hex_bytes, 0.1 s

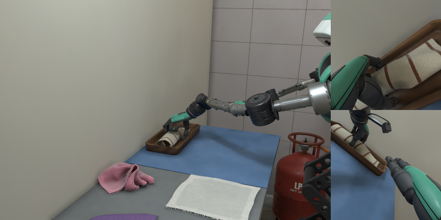R 335 513 1683, -41 91 11, -88 -42 22, 30, tips 55 104 75, 26 143 97, 4 153 102, -18 145 98, -40 123 85. L 60 555 1580, -13 99 5, 93 14 -33, 63, tips 15 -9 124, 24 -86 126, 6 -86 125, -10 -40 65, -21 -39 59. Base. Camera 584, 0 26 96, 100 -2 0

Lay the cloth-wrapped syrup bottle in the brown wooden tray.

800800800800800800B0C8008008008008008008008008008008008008008008007FE7F777680080080059B800800800800800800800800800800800800800800800800800800
